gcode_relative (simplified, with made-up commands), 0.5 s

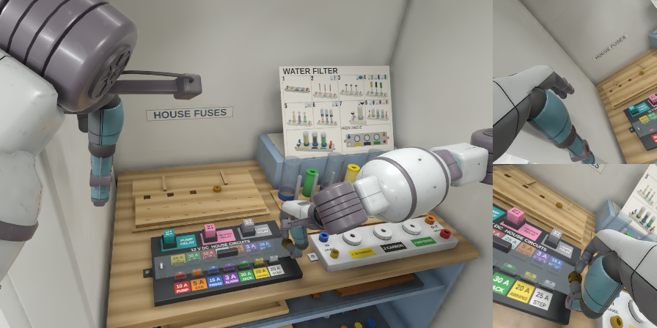R 612 -35 54, 5 3 -100, 97 -26 4, 8, tips 24 37 133, 26 76 135, 9 54 86. L 574 359 410, 25 9 -96, -97 9 -24, 119, tips 22 14 152, 30 -130 154, 6 -130 154. Base. Camera 132 362 650, 75 -41 -52, -44 -90 7

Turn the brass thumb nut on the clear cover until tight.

T1 G91 G1 X-1.9 Y-0.2 Z0.7 A-0.4 B0.0 C-15.9 S0.0
T1 M100 (middle) 0.0 0.3 -5.9
